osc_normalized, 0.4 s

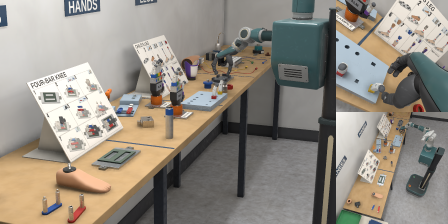R 623 -506 914, 8 1 -100, 98 21 8, 42, tips 15 18 125, 23 75 126, 6 75 125, -10 40 66, -21 39 60. Base. Camera -581 1755 1408, 54 -80 -26, -83 -56 0

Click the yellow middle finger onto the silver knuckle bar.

[0.008, -0.002, -0.308, 0.012, 0.010, 0.087, 0.27, -0.001, 0.034, 0.000, 0.001, -0.036, -0.002, 0.000, -0.033, -0.001, 0.000, 0.000, 0.000, 0.000, 0.000, 0.000, 0.000, 0.000, 0.000]
